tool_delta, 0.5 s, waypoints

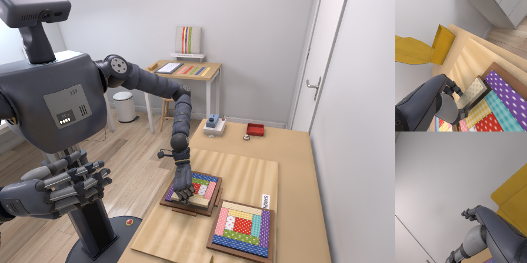R -215 269 330, 65 -5 76, 72 -26 -64, 96, tips 15 -12 123, 21 106 124, 4 106 125, -13 107 122, -28 104 102. L -52 696 620, 39 91 -11, 30 -1 95, 15, tips 15 -25 124, 15 -66 125, 7 -45 63, -11 -43 56, -22 -42 51. Base. Camera 751, -1 53 85, 100 3 0

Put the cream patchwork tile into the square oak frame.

R500500500 L502498505499501500485t501492498i501507498m500500500r500500500l500500500 B500500500
